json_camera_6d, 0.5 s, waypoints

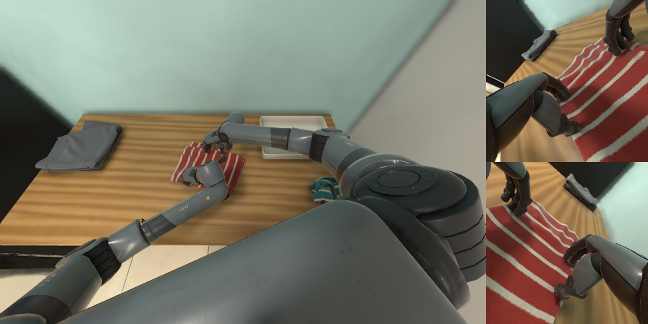R -142 -56 814, -1 53 85, -98 -17 9, 56, tips 17 10 124, 27 83 125, 6 83 124, -16 83 121. L -197 86 724, -2 52 85, 91 35 -20, 55, tips 17 -11 124, 27 -82 124, 6 -83 124, -16 -83 121. Base. Head -22 58. Camera 1487, 0 -53 -85
{"right": {"position": [-0.142, -0.056, 0.814], "rotation": [-0.197, 0.830, -0.523, -0.980, -0.174, 0.093], "gripper": 0.056, "thumb": [0.017, 0.010, 0.124], "index": [0.027, 0.083, 0.125], "middle": [0.006, 0.083, 0.124], "ring": [-0.016, 0.083, 0.121]}, "left": {"position": [-0.197, 0.086, 0.724], "rotation": [0.405, -0.775, 0.485, 0.914, 0.354, -0.198], "gripper": 0.055, "thumb": [0.017, -0.011, 0.124], "index": [0.027, -0.082, 0.124], "middle": [0.006, -0.083, 0.124], "ring": [-0.016, -0.083, 0.121]}, "base": [0.000, 0.000, 0.000], "head": [-0.385, 1.011]}

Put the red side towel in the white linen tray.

{"right": {"position": [-0.141, -0.048, 0.825], "rotation": [-0.197, 0.830, -0.522, -0.980, -0.175, 0.093], "gripper": 0.056, "thumb": [0.017, 0.010, 0.124], "index": [0.026, 0.083, 0.125], "middle": [0.006, 0.083, 0.125], "ring": [-0.015, 0.083, 0.121]}, "left": {"position": [-0.196, 0.093, 0.735], "rotation": [0.401, -0.777, 0.485, 0.916, 0.350, -0.196], "gripper": 0.055, "thumb": [0.017, -0.010, 0.124], "index": [0.026, -0.082, 0.124], "middle": [0.006, -0.083, 0.124], "ring": [-0.015, -0.083, 0.121]}, "base": [0.000, 0.000, 0.000], "head": [-0.383, 1.011]}
